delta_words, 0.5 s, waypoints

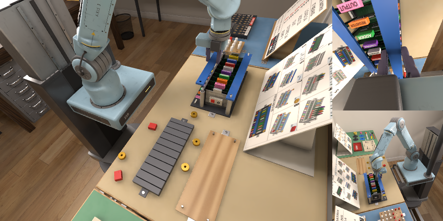R 141 425 593, 0 100 0, -88 0 47, 27. Base. Camera 567, -9 76 65, 99 11 0

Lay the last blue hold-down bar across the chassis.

R right 10 down 13 away 1 tipaway 0 close 27 B500500500
